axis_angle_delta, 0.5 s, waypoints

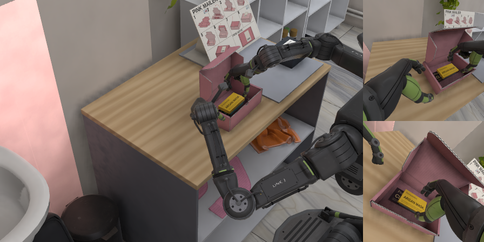R 530 55 106, 4 1 -100, 99 10 5, 54, tips 15 12 125, 24 81 126, 6 81 126, -10 40 66, -22 39 59. L 498 226 119, -7 -66 -75, -100 8 2, 70, tips 15 -4 124, 24 -89 125, 6 -89 125, -10 -40 66, -22 -39 60. Base. Camera -291 1198 1175, 53 -54 -66, -72 -69 -1

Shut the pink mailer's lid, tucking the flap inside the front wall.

right position: -2.1 -2.2 9.7; rotation: 0.39 -0.92 0.07 9.4; gripper: 1.9; thumb: 0.3 2.7 -0.5; index: -0.2 -1.7 -0.2; middle: 0.0 -1.6 -0.4; ring: 0.0 0.0 -0.3; little: 0.1 0.0 -0.2
left position: 2.7 -4.7 -4.0; rotation: -0.51 0.18 0.84 15.6; gripper: 7.0; thumb: 0.0 0.0 0.0; index: 0.0 0.0 0.0; middle: 0.0 0.0 0.0; ring: 0.0 0.0 0.0; little: 0.0 0.0 0.0
base: 0.0 0.0 0.0
